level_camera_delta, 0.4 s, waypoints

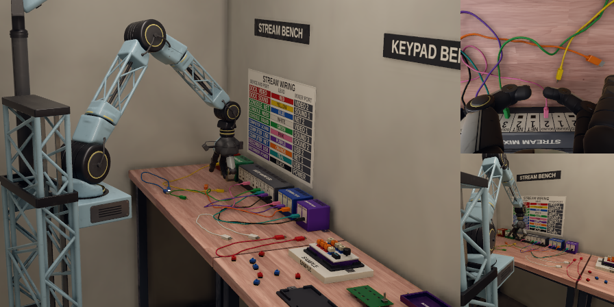R -7 747 2767, 0 100 0, -29 0 96, 20, tips 0 -23 157, 30 124 157, 0 20 160, -30 125 157. Base. Camera 818, 0 23 97, 100 -1 0

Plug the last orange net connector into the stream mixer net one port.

R466530549501503500501t500500500i500500500m500500500r500500500 B500500500
